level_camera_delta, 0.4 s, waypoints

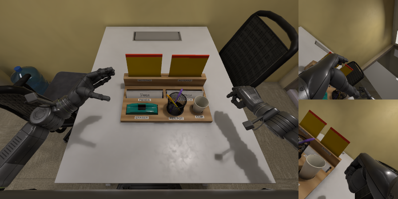R 372 526 379, -15 82 55, -21 -58 79, 0, tips 21 44 81, 17 48 124, 6 43 75, -10 40 67, -22 38 60. L -139 359 315, 100 -10 3, 4 13 -99, 96, tips 15 12 123, 21 -102 125, 4 -107 125, -12 -107 122, -27 -101 104. Base. Head 0 54. Camera 658, 0 82 57, 100 0 0

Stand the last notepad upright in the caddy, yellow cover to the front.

R500500500500500500500t500500500i500500500m500500500r500500500l500500500 L501501502500500500500t500500500i500497499m500501500r500501500l499497498 B500500500
